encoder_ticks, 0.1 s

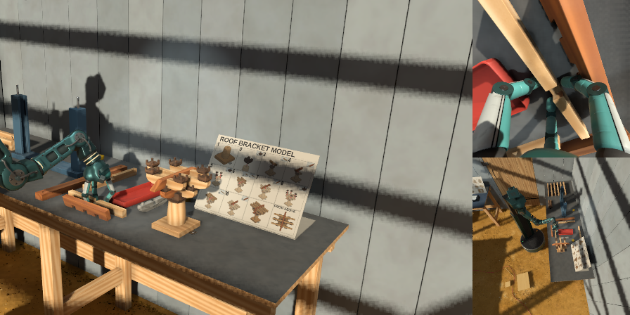R joints -48 22 90 -33 -89 -128, 427 299 19, 0 -1 -100, -99 16 0, 39, tips 0 -28 153, 24 14 153, -24 14 153. Torso joints 592. Base. Camera 697 -1312 696, 14 95 -29, 99 -13 7
1497,2302,3068,1671,1040,586,39,0,-28,153,24,14,153,-24,14,153,592,0,0,2048

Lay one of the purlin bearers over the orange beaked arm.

1497,2302,3068,1670,1041,587,39,0,-28,153,24,14,153,-24,14,153,592,0,0,2048
